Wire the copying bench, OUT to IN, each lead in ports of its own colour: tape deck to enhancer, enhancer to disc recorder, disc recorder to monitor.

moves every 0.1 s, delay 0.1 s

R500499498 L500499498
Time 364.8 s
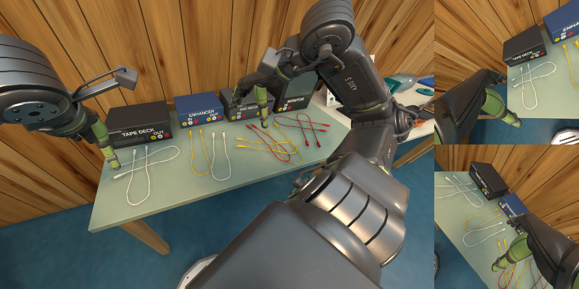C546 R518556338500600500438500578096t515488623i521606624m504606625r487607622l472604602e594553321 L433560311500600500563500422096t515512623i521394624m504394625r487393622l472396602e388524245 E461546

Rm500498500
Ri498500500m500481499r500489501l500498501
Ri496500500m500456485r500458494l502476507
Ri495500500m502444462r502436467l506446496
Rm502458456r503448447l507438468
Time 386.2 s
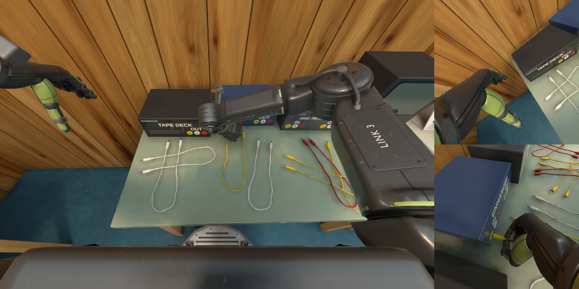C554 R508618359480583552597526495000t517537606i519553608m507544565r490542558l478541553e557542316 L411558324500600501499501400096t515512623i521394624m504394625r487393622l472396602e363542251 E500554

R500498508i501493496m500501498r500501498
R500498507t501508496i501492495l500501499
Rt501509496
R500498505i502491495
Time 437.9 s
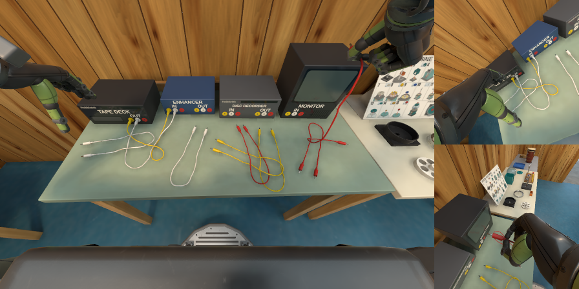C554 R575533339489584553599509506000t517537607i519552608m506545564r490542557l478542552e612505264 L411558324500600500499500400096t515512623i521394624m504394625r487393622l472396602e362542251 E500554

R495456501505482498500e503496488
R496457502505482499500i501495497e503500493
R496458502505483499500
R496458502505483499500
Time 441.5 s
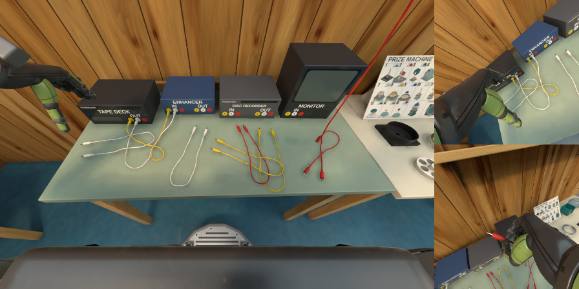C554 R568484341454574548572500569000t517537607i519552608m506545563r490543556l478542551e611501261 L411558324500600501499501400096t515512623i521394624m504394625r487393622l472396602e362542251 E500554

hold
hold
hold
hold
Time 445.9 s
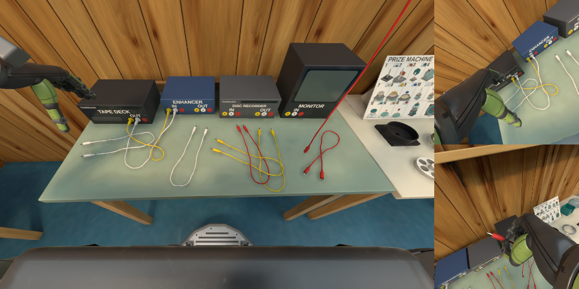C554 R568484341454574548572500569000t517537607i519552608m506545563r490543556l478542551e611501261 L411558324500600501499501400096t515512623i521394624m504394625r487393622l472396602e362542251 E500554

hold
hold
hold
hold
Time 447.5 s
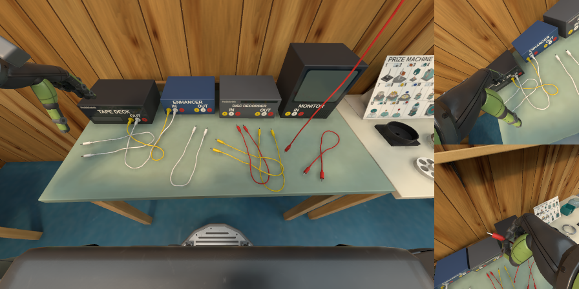C554 R568484341454574548572500569000t517537607i519552608m506545563r490543556l478542551e611501261 L411558324500600501499501400096t515512623i521394624m504394625r487393622l472396602e362542251 E500554

hold
hold
hold
hold
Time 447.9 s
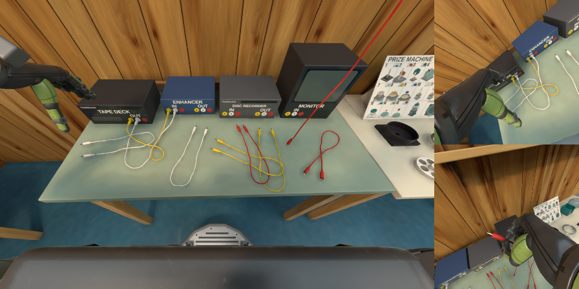C554 R568484341454574548572500569000t517537607i519552608m506545563r490543556l478542551e611501261 L411558324500600501499501400096t515512623i521394624m504394625r487393622l472396602e362542251 E500554

hold
hold
hold
hold
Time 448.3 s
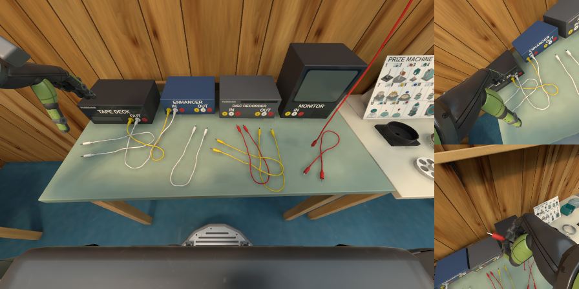C554 R568484341454574548572500569000t517537607i519552608m506545563r490543556l478542551e611501261 L411558324500600501499501400096t515512623i521394624m504394625r487393622l472396602e362542251 E500554

hold
hold
hold
hold
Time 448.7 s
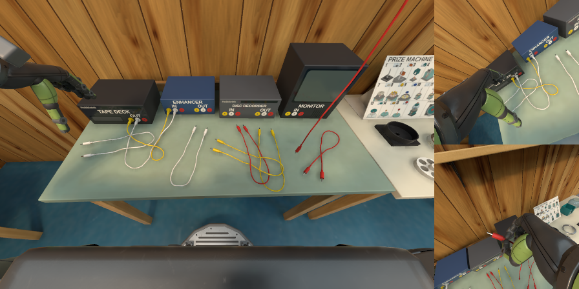C554 R568484341454574548572500569000t517537607i519552608m506545563r490543556l478542551e611501261 L411558324500600501499501400096t515512623i521394624m504394625r487393622l472396602e362542251 E500554

hold
hold
hold
hold
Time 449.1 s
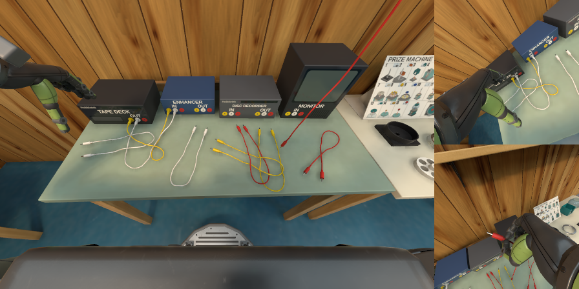C554 R568484341454574548572500569000t517537607i519552608m506545563r490543556l478542551e611501261 L411558324500600501499501400096t515512623i521394624m504394625r487393622l472396602e362542251 E500554

hold
hold
B499503500
B498509500
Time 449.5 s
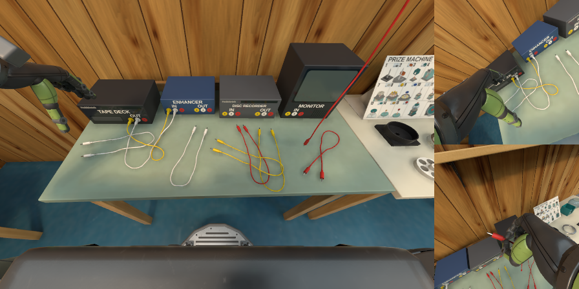C554 R568484341454574548572500569000t517537607i519552608m506545563r490543556l478542551e611501261 L411558324500600500499500400096t515512623i521394624m504394625r487393622l472396602e362542250 E500554

B497518500
B496526500
B494534500
Rt501507496i501494496r499500499 B493541500
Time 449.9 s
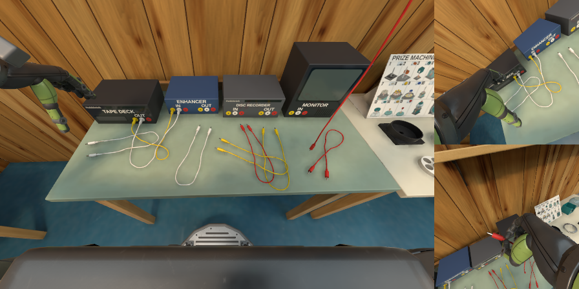C554 R567484341453574548572500569000t517537607i519552608m506545563r490543556l478542551e608501261 L410557324499600500499500400096t515512623i521394624m504394625r487393622l472396602e359542250 E500554

Rt501505497i501495497 B492547500
Rm500500501r499500500 B491552500
Rr500500501 B490556500
Rl501500501 B490559500
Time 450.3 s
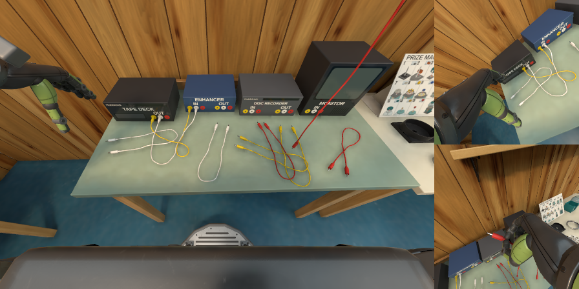C554 R568484341454574548572500569000t517536607i519552608m506545563r489543556l478542551e607501260 L411558324500600500499500400096t515512623i521394624m504394625r487393622l472396602e358542250 E500554

B489561500
B489563500
B489563500
B489562500
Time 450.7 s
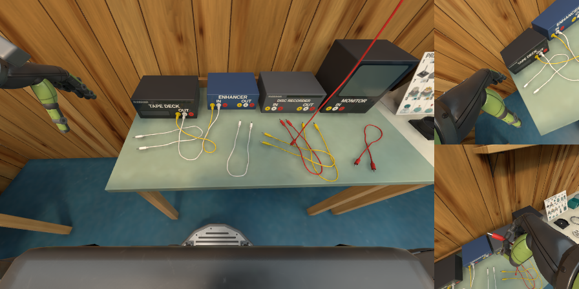C554 R568484341454574549572500569000t517536607i519552608m506545564r490543557l478542552e608501260 L411558324500600501499501400096t515512623i521394624m504394625r487393622l472396602e358542250 E500554

B489559500
B490555500
B491552500
B492546500
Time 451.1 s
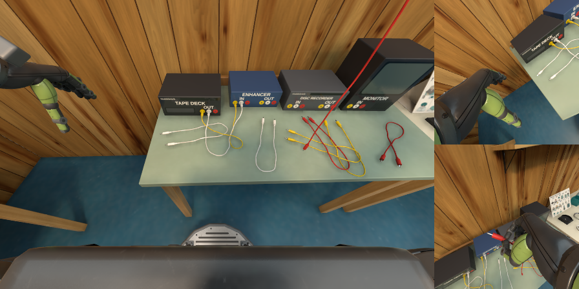C554 R568484341454574549572500569000t517536607i519552608m506545564r490543557l479542552e609501261 L411558324500600501499501400096t515512623i521394624m504394625r487393622l472396602e360542250 E500554

B493540500
B495533500
B496525500
B497517500
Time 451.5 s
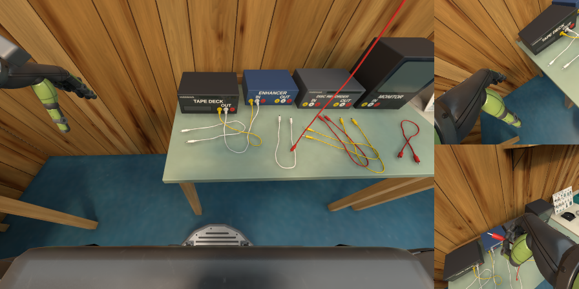C554 R568484341454574549572499569000t517536607i519552608m506545564r490543557l479542552e611502261 L411558324500600501499501400096t515512623i521394624m504394625r487393622l472396602e362542251 E500554

B498509500
hold
hold
hold
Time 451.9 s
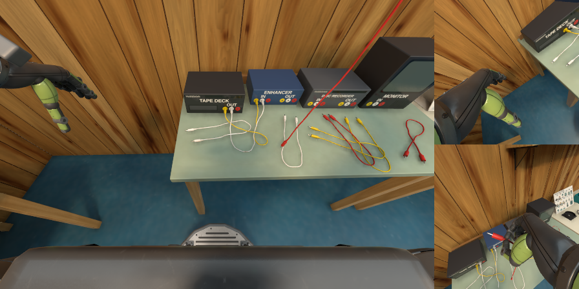C554 R568484341454574549572500569000t517536607i519552608m506545564r490543557l479542552e612502261 L412558324500600501499501400096t515512623i521394624m504394625r487393622l472396602e363542251 E500554

hold
hold
hold
hold
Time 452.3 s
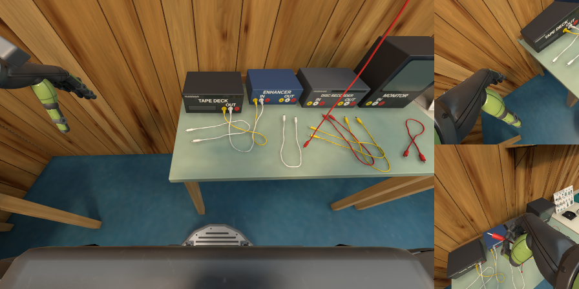C554 R568484341454574548572500569000t517536607i519552608m506545564r490543557l479542552e611501261 L411558324500600500499500400096t515512623i521394624m504394625r487393622l472396602e362542251 E500554

hold
hold
hold
R490499498
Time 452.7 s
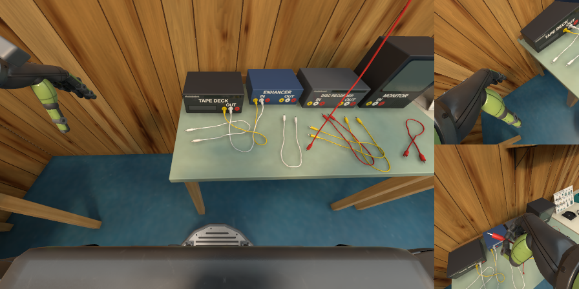C554 R568484341454574548572500569000t517536607i519552608m506545564r490543557l479542552e611501261 L411558324500600500499500400096t515512623i521394624m504394625r487393622l472396602e362542251 E500554

R479499496499500499500
R474499495498500498500
R473499495
R473500495499500499500
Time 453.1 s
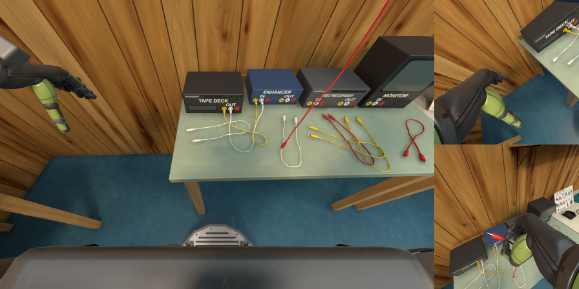C554 R559484340455576547572500569000t517536607i519552608m506545564r490543557l479542552e607497263 L411558324500600501499501400096t515512623i521394624m504394625r487393622l472396602e362542251 E500554

R471500495498500499500
R465499495498500498500
R458499494498500498500e475480506
R451499492497500498500e469478506
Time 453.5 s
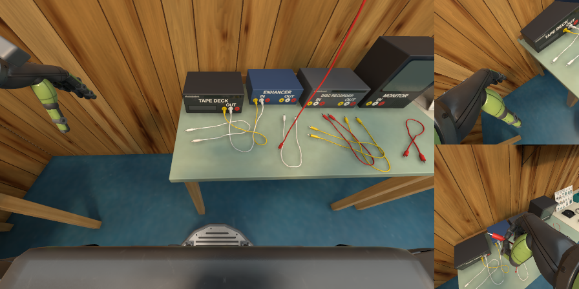C554 R544484338457578545572500569000t517536607i519552608m506545564r490543557l479542552e598490266 L411558324500600501499501400096t515512623i521394624m504394625r487393622l472396602e362542251 E500554

R448499491497500498500e464478508
R447499491497499497500e461479508
R448499491497499497500m500500501r500499500
R448499491498500498500
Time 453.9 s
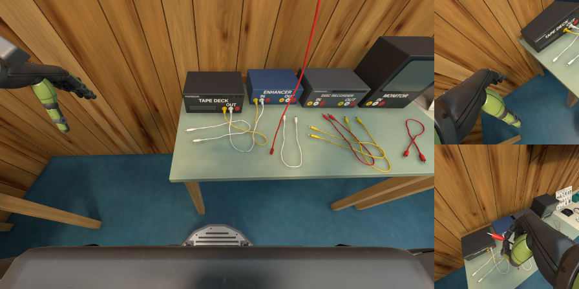C554 R521484335460582542572500569000t517536607i519552608m506545564r490543557l479542552e581481270 L411558324500600501499501400096t515512623i521394624m504394625r487393622l472396602e362542251 E500554

R450500492498500498500
R456501493498500498500m500500501r500500501
R463503493498500499500l500499501
R470505494498500499500m500500502r500500502
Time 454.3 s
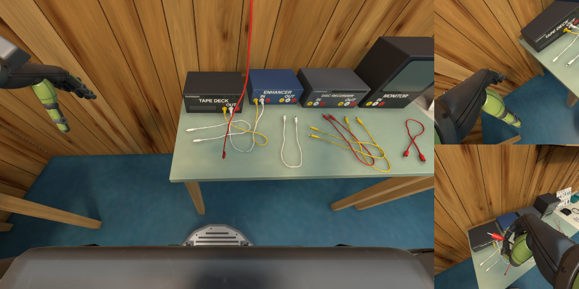C554 R500485332463584539572500569000t517536607i519552608m506545565r490542558l479541552e564476273 L411558324500600500499500400096t515512623i521394624m504394625r487393622l472396602e363542251 E500554

R475506495
R476506496499500499500m500500501r500499500
R478508495499501499500m500500499r500500499
R493519495498505499500
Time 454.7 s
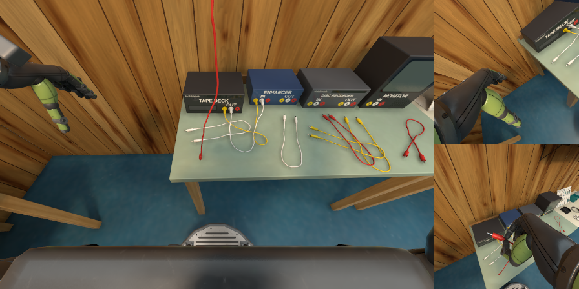C554 R488488330465586537573500569000t517536607i519552608m506544566r490542559l478540553e553476274 L411558324500600501499501400096t515512623i521394624m504394625r487393622l472396602e362542251 E500554

R511529495498510499500l500501499e504500499
R527534496499513499500
R536536496499514499500
R539537496498515499500l501500500
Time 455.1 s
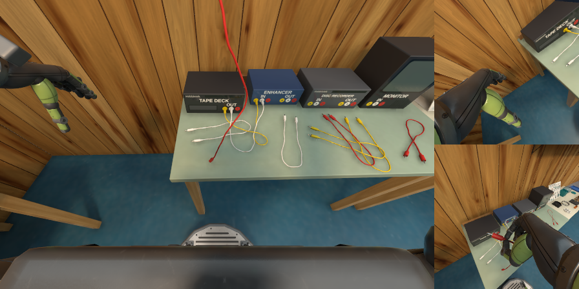C554 R494502329472587541583500556000t517536607i519552608m506544565r490542558l478541552e559476274 L411558324500600501499501400096t515512623i521394624m504394625r487393622l472396602e363542251 E500554

R538537497498515499500m500500501r500500501l501499501
R537536497499515499500m500500502
R537536497499515499500r500499502l500499502e517504501
R538537497498515499500m500500502
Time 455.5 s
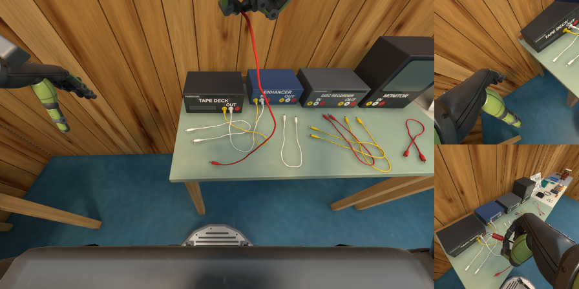C554 R511518327483588544593500536000t517536607i519552608m506544566r490542559l479540553e568479275 L411558324500600501499501400096t515512623i521394624m504394625r487393622l472396602e362542251 E500554

R538536497498515500500
R537537498498515500500
R537538500498514499500
R535539504498512499500e514511508
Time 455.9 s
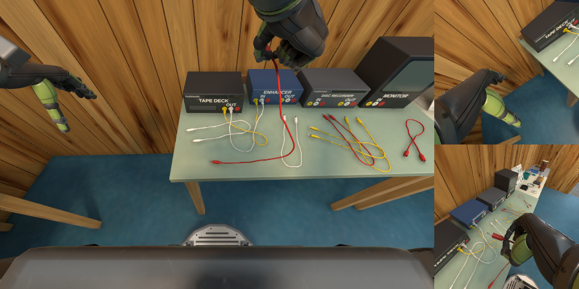C554 R527536326493589545599500514000t517536607i519552608m506544568r490541560l478540554e576483278 L411558324500600501499501400096t515512623i521394624m504394625r487393622l472396602e362542251 E500554

R534539508499510500500e514513510
R532539512499508500500e515516513
R530540516498506500500e514519515
R527540520e512521516
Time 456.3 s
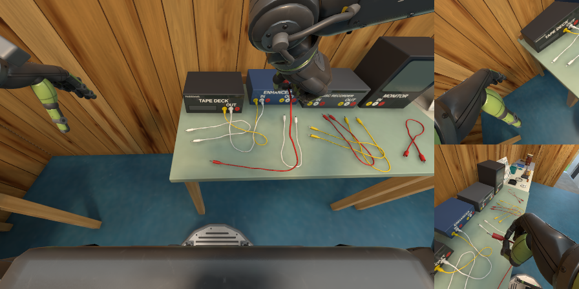C554 R542554330500590543600500500000t517536607i519552608m506544568r490541560l478540554e583490283 L411558324500600501499501400096t515512623i521394624m504394625r487393622l472396602e362542251 E500554

R525540523499502500500e511522516
R524540525e510523516
R523539527e509523516
R520538530500500501500e508525516
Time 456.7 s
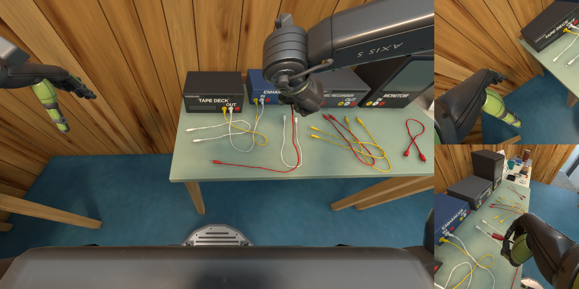C554 R553572341501591542600500497000t517536607i519552608m506544568r490541560l478540554e587500290 L411558324500600500499500400096t515512623i521394624m504394625r487393622l472396602e362542250 E500554

R517537532500500503500e511534518
R512536535501500505500e513541518
R509534538503500506500t501507497i501494497e509540516
R505533541503500508500
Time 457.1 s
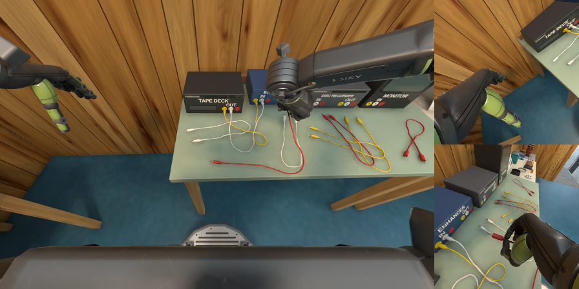C554 R559589355496591542600506497000t517536607i519552608m506544568r490541560l478540554e592517298 L411558324500600501499501400096t515512623i521394624m504394625r487393622l472396602e362542250 E500554

R501530542504500509500t501508496i501493496m500500499r500501499l501501499
R499528543504500509500
R499529542504500509500t501510495i502492495m500500497r500501498l500501498
R499530539504500508500
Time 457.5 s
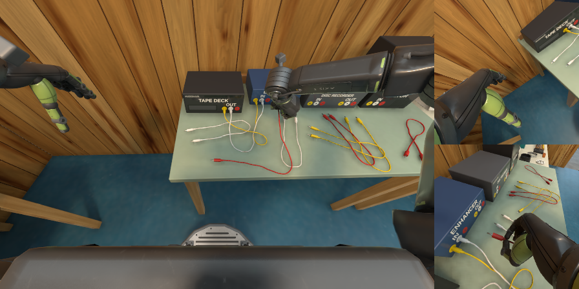C554 R560604374485588546598518497000t517536607i519552608m506544567r490542559l479541554e589529304 L411557324500600501499501400096t515512623i521394624m504394625r487393622l472396602e362542250 E500554

R500529535503500506500t501511494i502491494m500500497r500501497l500501498
R499525527502500504500
R499519518
R499509509
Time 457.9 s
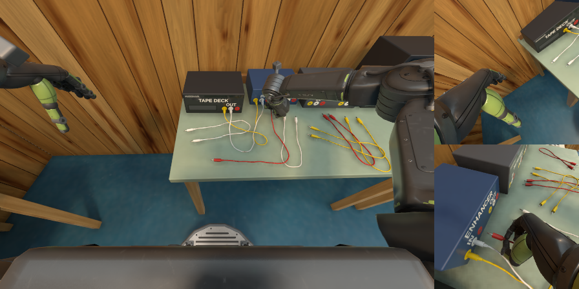C554 R559617388479585548597525497000t517537607i519552608m507544563r490543557l478542551e583539308 L411557324500600500499500400096t515512623i521394624m504394625r487393622l472396602e362542250 E500554

R499501502501500501500t501509495i501492495m500501499
Rt501506497i501495497
hold
Rm500500501
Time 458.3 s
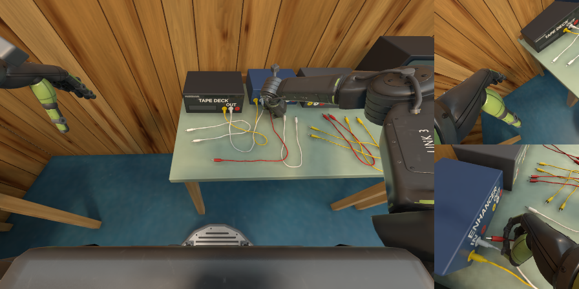C554 R559618389479585549597526497000t516537607i522551608m507545563r490543556l478542551e582540309 L411557324500600501499501400096t515512623i521394624m504394625r487393622l472396602e362542250 E500554

hold
Rr500500501l500499501
R501499499
hold
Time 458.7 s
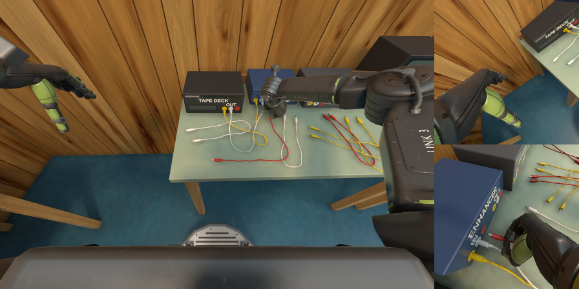C554 R559618389479585549597526498000t516537607i519552608m507545564r490543557l478541552e582540309 L411557324500600500499500400096t515512623i521394624m504394625r487393622l472396602e362542250 E500554

hold
R502499499
hold
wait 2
R502499501496501500500
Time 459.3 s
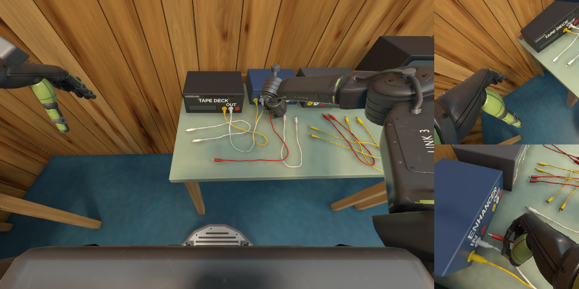C554 R559618389479585549597526497000t516537607i519552608m507545564r490543557l478541552e583540309 L411557324500600500499500400096t515512623i521394624m504394625r487393622l472396602e362542250 E500554

R503500502493502500500
R503500502492502500500
R503500501491502500500
R503500502491502500500
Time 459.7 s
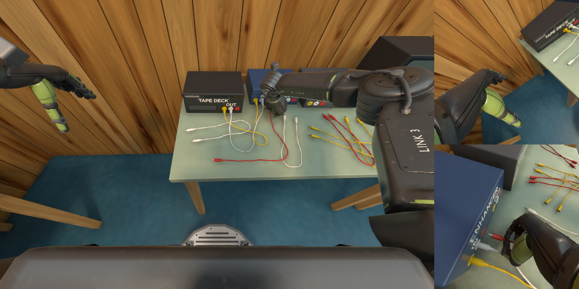C554 R561619390480590539596525491000t516537607i519552608m507545564r490543557l478541552e578542311 L411557324500600500499500400096t515512623i521394624m504394625r487393622l472396602e362542250 E500554

R503500502492502500500
R502499502
R501499503
R501499504500500500500
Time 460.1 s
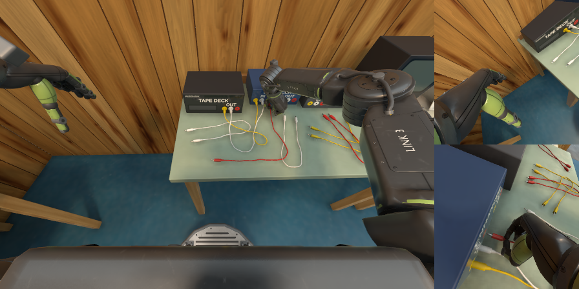C554 R561619392481593532596524488000t516537607i519552608m507545564r490543557l478541552e574544312 L411557324500600500499500400096t515512623i521394624m504394625r487393622l472396602e362542250 E500554

R501499503
R501499501
R501499500
hold
hold
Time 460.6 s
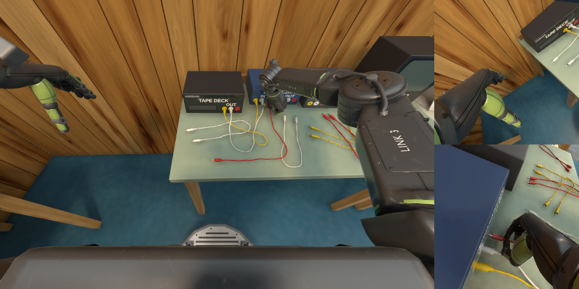C554 R561619393481593532596524488000t516537607i519552608m507545564r490543557l478541552e573544313 L411557324500600500499500400096t515512623i521394624m504394625r487393622l472396602e362542250 E500554

hold
R501498500505502499500
R501497500511503499500
R500497500513504499500
R500497500512504499500
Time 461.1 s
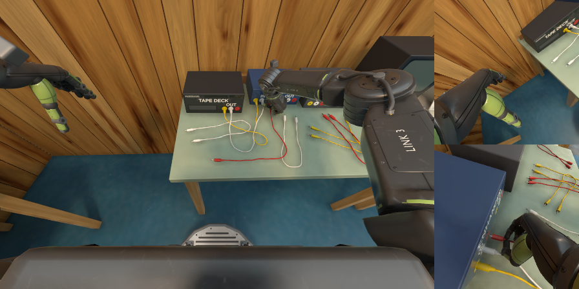C554 R561618393484588544596524487000t516536607i519552608m507545564r490543557l478541552e576543312 L411557324500600500499500400096t515512623i521394624m504394625r487393622l472396602e362542250 E500554

R500497501512504498500t502506497
R501497502512504498500t502507497i501494497r500500499l501501499e500496500
R500498504t502508496i501493496
R500498505502501500500i501492495m500500499
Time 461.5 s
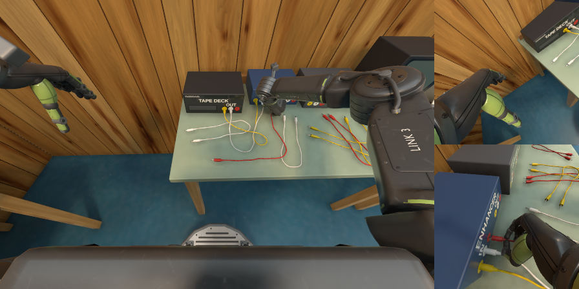C554 R561618395488581558596524486000t516536607i519552609m507545564r490543557l479542551e576542312 L411558324500600500499500400096t515512623i521394624m504394625r487393622l472396602e362542250 E500554

R500499506t503510495
R500498507t503510494i502491494r499500499
R500498507t503511494
R501499507i502490494
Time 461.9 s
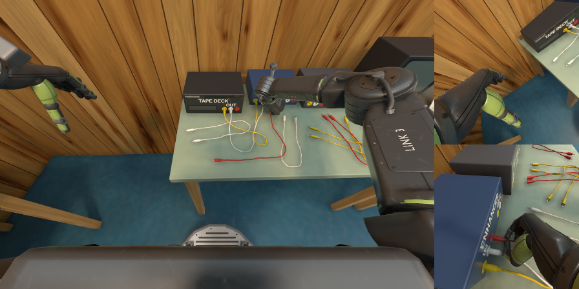C554 R561618397489581558596524486000t515537607i519553609m507545563r490543556l479542551e575542313 L411558324500600501499501400096t515512623i521394624m504394625r487393622l472396602e362542251 E500554

hold
hold
hold
R500499504
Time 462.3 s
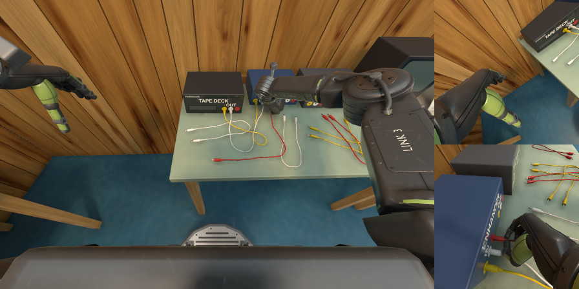C554 R561618397489581558596524485000t515537607i519553608m507545563r490543556l478542551e574543313 L411558324500600501499501400096t515512623i521394624m504394625r487393622l472396602e362542251 E500554

hold
hold
R501499501
R502499498500500500500
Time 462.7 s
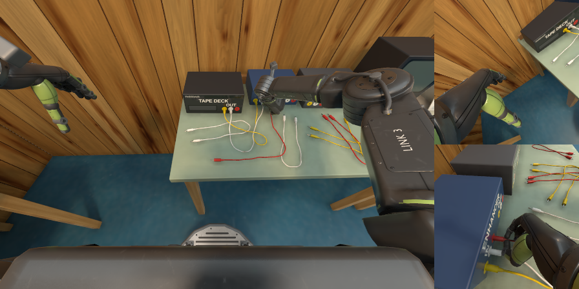C554 R561618397488580558596524486000t515537607i520553609m507545563r490543556l478542551e575543313 L411558324500600501499501400096t515512623i521394624m504394625r487393622l472396602e362542251 E500554

R501499496
R501499496t503509495i501491494
R501499496t503507497i501493496
Rt502506497i500494496
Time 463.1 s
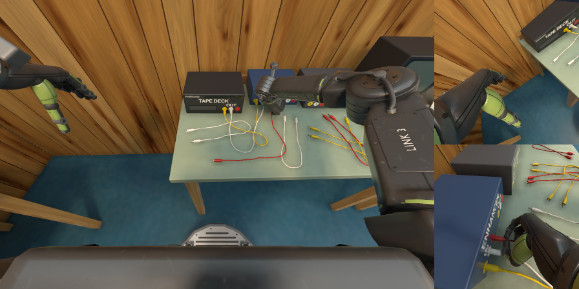C554 R561618396489581558596524485000t517536607i522553609m507545563r490543556l478542551e575542311 L411558324500600500499500400096t515512623i521394624m504394625r487393622l472396602e362542250 E500554

hold
Rm500500501
Rt501507496
Rt501506497r500500501
Ri501495497l500499501
